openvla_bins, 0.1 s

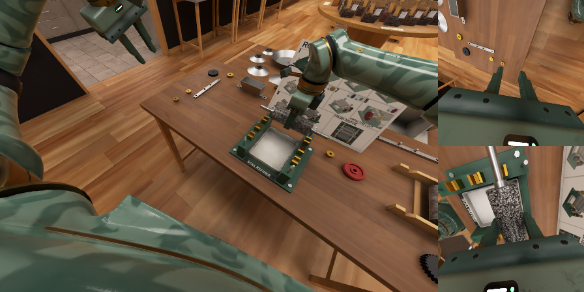R 249 -87 502, 0 59 81, 64 -62 45, 50. L -195 -248 387, 14 27 95, -60 79 -13, 34. Base. Camera 1318, 0 -58 -82

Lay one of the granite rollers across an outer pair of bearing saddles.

128 129 130 128 128 127 91 128 128 128 128 128 128 78 128 128 128
